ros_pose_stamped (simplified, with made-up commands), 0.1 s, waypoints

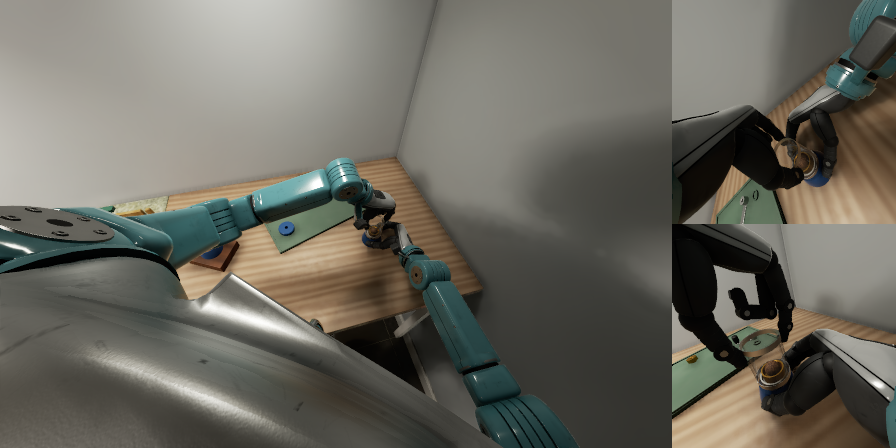R 490 127 24, 0 82 -58, 100 0 0, 49, tips 15 12 125, 21 74 126, 4 78 125. L 486 131 90, 1 2 -100, -82 57 0, 26, tips 15 -18 124, 16 -74 125, 6 -44 63. Base. Head 30 54. Camera 98 37 606, 51 30 -81, 51 -86 0
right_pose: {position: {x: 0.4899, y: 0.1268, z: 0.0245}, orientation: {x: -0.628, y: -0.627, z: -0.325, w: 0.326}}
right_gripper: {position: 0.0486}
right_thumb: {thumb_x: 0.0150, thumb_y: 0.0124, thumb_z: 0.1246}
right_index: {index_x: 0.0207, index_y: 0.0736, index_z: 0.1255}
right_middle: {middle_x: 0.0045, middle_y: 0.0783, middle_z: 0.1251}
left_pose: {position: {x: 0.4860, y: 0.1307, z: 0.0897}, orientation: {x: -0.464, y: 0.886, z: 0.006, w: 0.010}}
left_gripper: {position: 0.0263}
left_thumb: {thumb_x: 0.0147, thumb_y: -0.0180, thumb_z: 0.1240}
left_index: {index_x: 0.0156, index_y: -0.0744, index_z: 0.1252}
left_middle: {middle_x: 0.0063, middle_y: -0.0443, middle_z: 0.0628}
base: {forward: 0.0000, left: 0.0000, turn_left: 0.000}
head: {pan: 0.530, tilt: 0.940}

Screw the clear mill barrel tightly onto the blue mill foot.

right_pose: {position: {x: 0.4898, y: 0.1273, z: 0.0235}, orientation: {x: -0.628, y: -0.629, z: -0.323, w: 0.324}}
right_gripper: {position: 0.0337}
right_thumb: {thumb_x: 0.0164, thumb_y: 0.0434, thumb_z: 0.1177}
right_index: {index_x: 0.0200, index_y: 0.0516, index_z: 0.1195}
right_middle: {middle_x: 0.0043, middle_y: 0.0691, middle_z: 0.1229}
left_pose: {position: {x: 0.4863, y: 0.1310, z: 0.0891}, orientation: {x: -0.150, y: 0.989, z: -0.001, w: 0.006}}
left_gripper: {position: 0.0111}
left_thumb: {thumb_x: 0.0161, thumb_y: -0.0345, thumb_z: 0.1210}
left_index: {index_x: 0.0173, index_y: -0.0586, index_z: 0.1222}
left_middle: {middle_x: 0.0063, middle_y: -0.0433, middle_z: 0.0640}
base: {forward: 0.0002, left: 0.0001, turn_left: -0.001}
head: {pan: 0.517, tilt: 0.940}
